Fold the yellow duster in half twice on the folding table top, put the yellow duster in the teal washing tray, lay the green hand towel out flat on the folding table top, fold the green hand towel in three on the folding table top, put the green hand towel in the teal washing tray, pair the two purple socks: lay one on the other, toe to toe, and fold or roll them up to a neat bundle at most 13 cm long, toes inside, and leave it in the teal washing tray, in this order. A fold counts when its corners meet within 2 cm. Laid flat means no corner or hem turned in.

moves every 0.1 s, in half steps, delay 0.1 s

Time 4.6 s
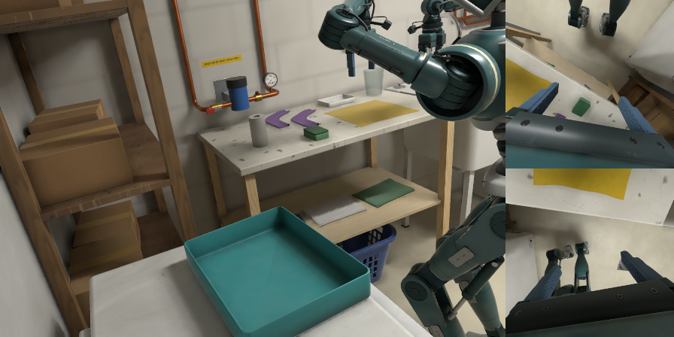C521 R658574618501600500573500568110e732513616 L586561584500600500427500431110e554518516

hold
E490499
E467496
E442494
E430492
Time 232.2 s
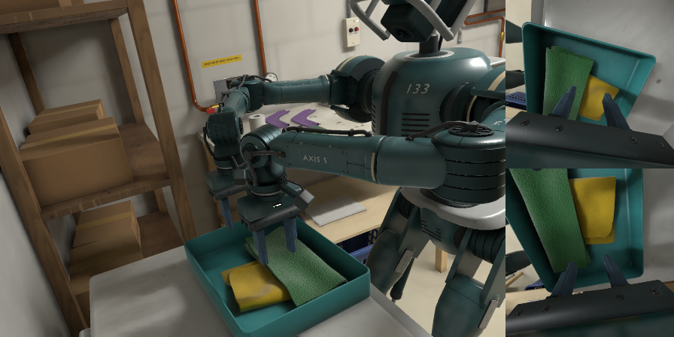C521 R481606437500600500410500456049e489550512 L497606404500600500411500455050e560552362

hold
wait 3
L497500501
hold
hold
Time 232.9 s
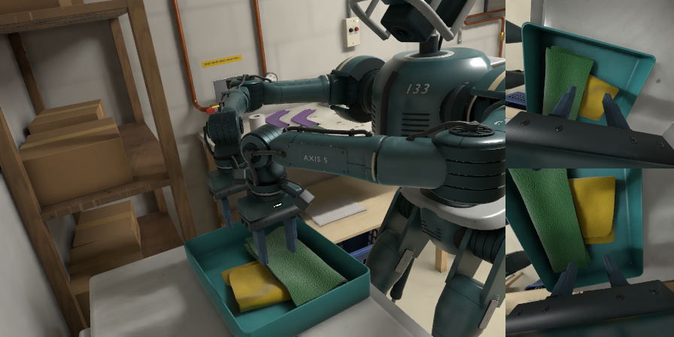C521 R481606437500600500410500456049e489550512 L497606404500600500411500455050e560552362

hold
R501494507 L507492494
R501484516 L515484491
R502468529 L527470484
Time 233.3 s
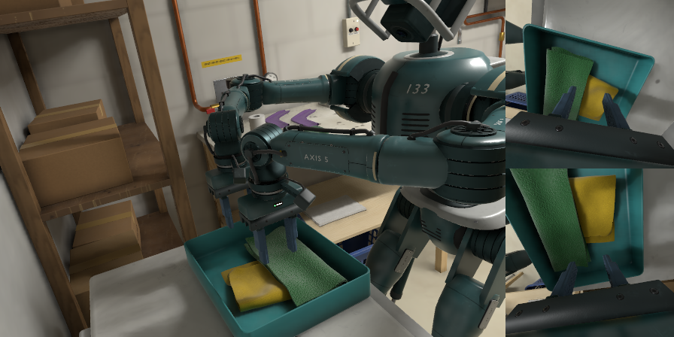C521 R481604439500600500410500456049e489550514 L499604403500600501411500455050e562551361

R504456544 L538458475
R505444557500498500500 L549446470498500499500
R504440563e505468557 L554438468
R504444559 L549444470
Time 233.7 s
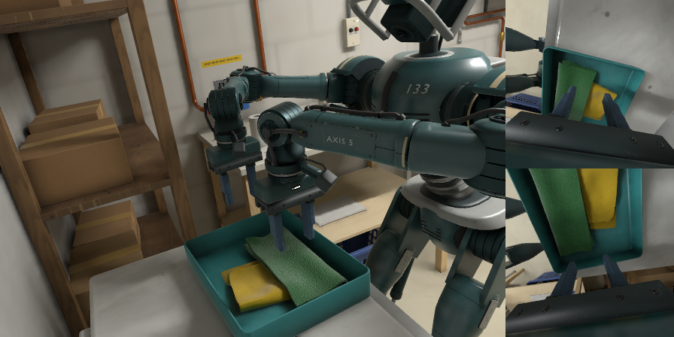C521 R482593451500600500411500455049e489544526 L509593397500600500411500455050e571546355

R504452548 L543454473
R502466534 L531466481e530482487
R502480521 L518480489
R500490509500500500500 L507490494
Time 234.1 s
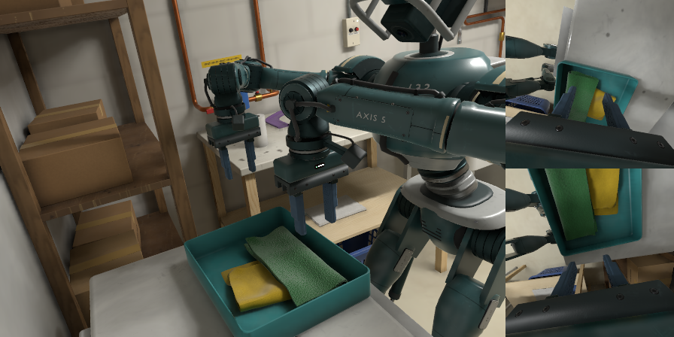C521 R482585458500600500411500455049e491541532 L515585393500600500411500455050e577544352

hold
hold
hold
B500498497
B500492490
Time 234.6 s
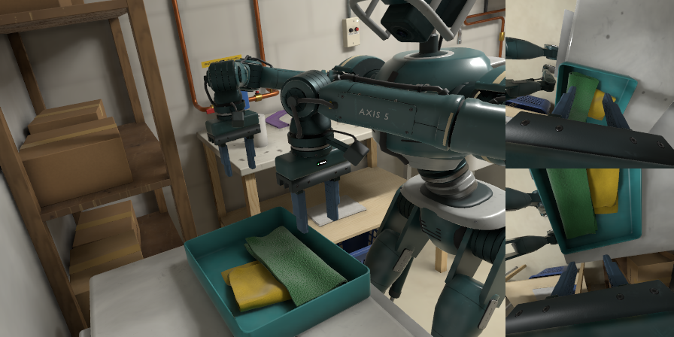C521 R482584459500600500411500455049e491541533 L516584392500600500411500455050e578543352

B501485481
R498502505 L498500504 B501478472
R498502504 B502473466
B502470462
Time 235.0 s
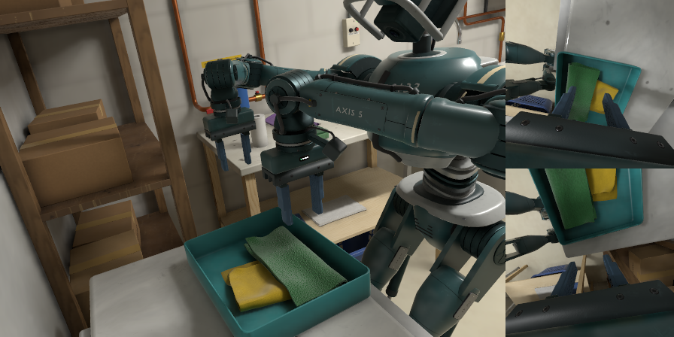C521 R478585474500600500408500461049e492541550 L507585405500600500408500461050e563543362

B502469460
B501471462
B501475467
B501480474
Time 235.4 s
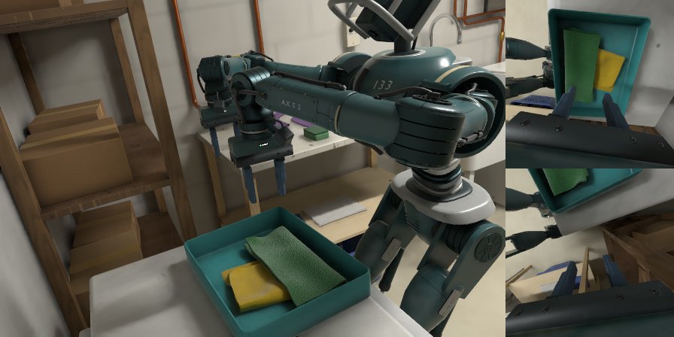C521 R473585498500600500404500471049e494541569 L494584426500600500404500471050e548543375

B501487483
B500494493
B500499496
B501499491
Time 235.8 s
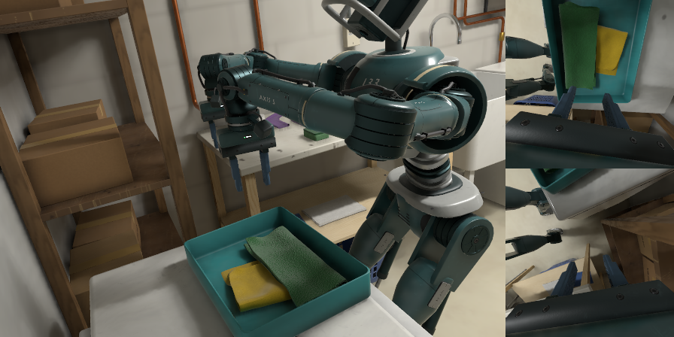C521 R472585511500600500403500477049e497541581 L489584438500600499403500477050e540543384

B501496483
B502494475
B502492467
B502491461
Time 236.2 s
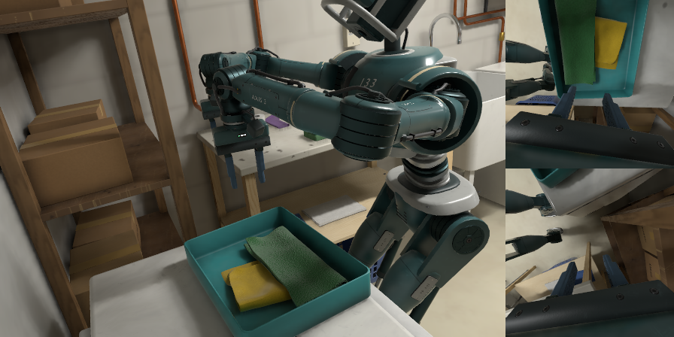C521 R472585518500600500402500481049e500541586 L485584444500600500402500481050e534543388

B502489455
B503488449
B503487443
B503485437
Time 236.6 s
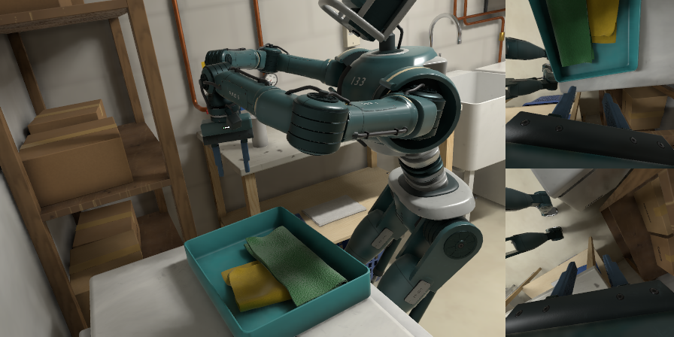C521 R474585538500600500400500495049e511541602 L477584463500600500400500495050e517543401

B503484433
B504484429
B504483426
B504482423
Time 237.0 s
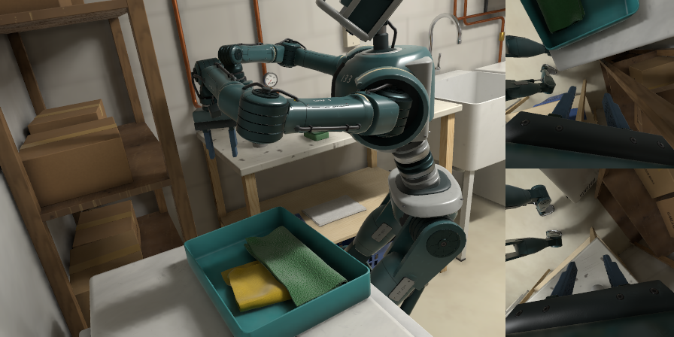C521 R483585572500600500402500519049e538541628 L469584499500600500402500519050e491543433

B503481421
B503481420
B504481419
B504481418
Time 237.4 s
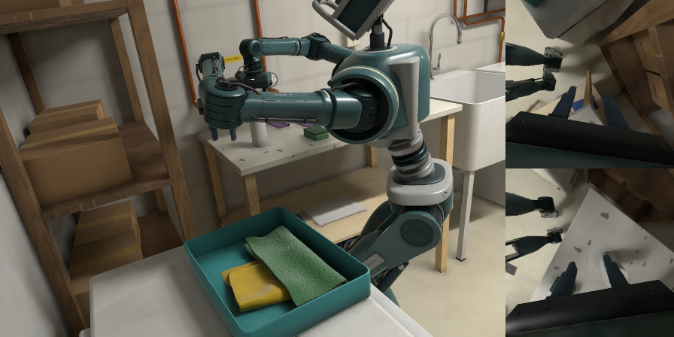C521 R501585604500600500409500542049e569541646 L469584537500600500409500542050e474543468

B504481419
B504482421
B503482423
B503483425
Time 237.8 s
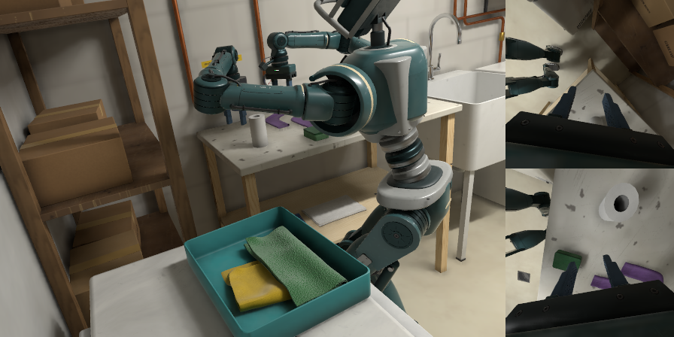C521 R524585629500600500421500561049e594541653 L478584570500600500421500561050e468543496

B504483429
B504484433
B503485437
B502487442
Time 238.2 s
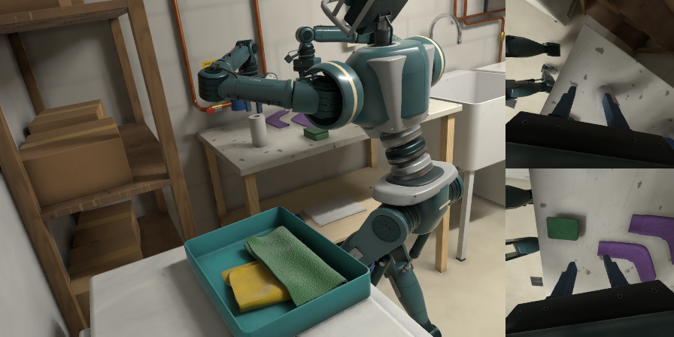C521 R554585649500600500438500579049e632541655 L495585603500600500438500579050e468543538

B503488448
B503490454
B502491460
B502492467
